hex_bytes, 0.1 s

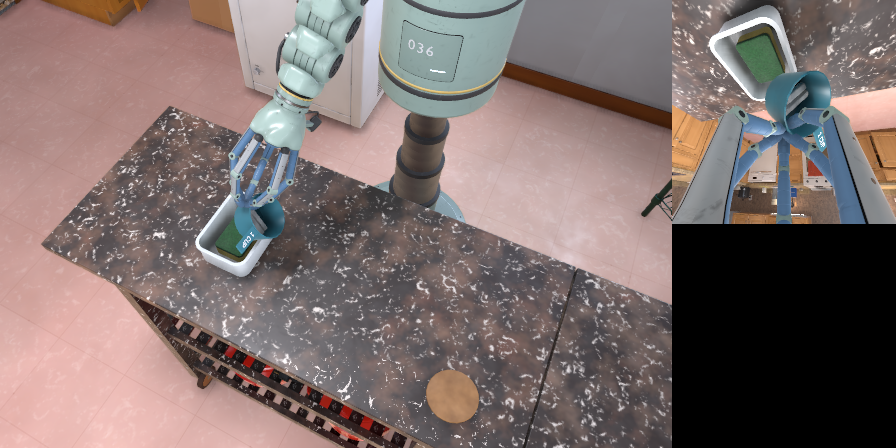R -167 761 529, -45 80 -40, -4 -47 -88, 0, tips 0 -6 189, 13 -4 191, 2 3 187, -5 6 189, -6 -2 189. Camera 948, -1 85 53, 100 1 0

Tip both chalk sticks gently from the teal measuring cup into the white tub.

70A7AB8758087C074BFD8800800800800800800800800800800800800800800800
